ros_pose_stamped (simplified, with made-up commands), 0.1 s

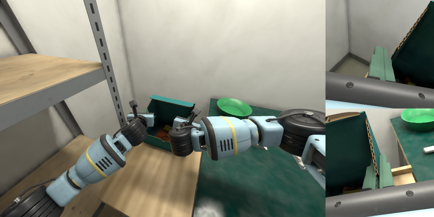R 617 -205 161, 81 -50 -30, -53 -85 -2, 3. L 709 12 154, 94 -17 -28, -18 -98 0, 0. Base. Head -8 36. Camera 217 -12 526, 80 -11 -59, -14 -99 0
right_pose: {position: {x: 0.6169, y: -0.2047, z: 0.1606}, orientation: {x: 0.775, y: -0.225, z: 0.570, w: 0.155}}
right_gripper: {position: 0.0026}
left_pose: {position: {x: 0.7094, y: 0.0125, z: 0.1537}, orientation: {x: 0.798, y: -0.070, z: 0.596, w: 0.053}}
left_gripper: {position: 0.0000}
base: {forward: 0.0000, left: 0.0000, turn_left: 0.000}
head: {pan: -0.137, tilt: 0.630}

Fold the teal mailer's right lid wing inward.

right_pose: {position: {x: 0.6172, y: -0.2067, z: 0.1586}, orientation: {x: 0.776, y: -0.228, z: 0.567, w: 0.159}}
right_gripper: {position: 0.0033}
left_pose: {position: {x: 0.7090, y: 0.0113, z: 0.1533}, orientation: {x: 0.799, y: -0.070, z: 0.595, w: 0.053}}
base: {forward: 0.0000, left: -0.0001, turn_left: 0.000}
